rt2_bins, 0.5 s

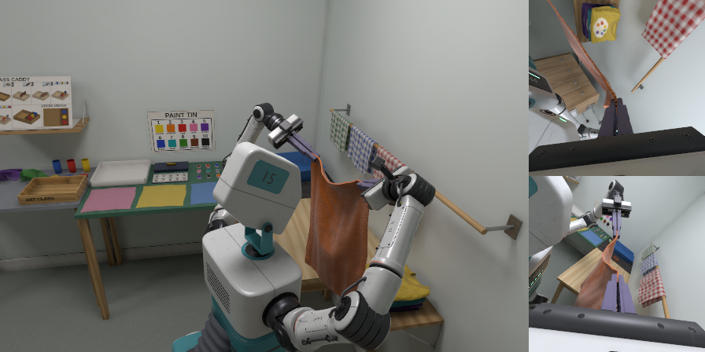R 346 -122 549, 31 86 -41, 88 -9 47, 3. L 348 111 549, 29 -87 -41, 88 7 47, 3. Base. Camera -377 -773 1024, 46 77 -44, 86 -50 2

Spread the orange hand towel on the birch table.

0 128 128 128 128 128 128 255 128 128 128 128 128 128 246 128 128 127
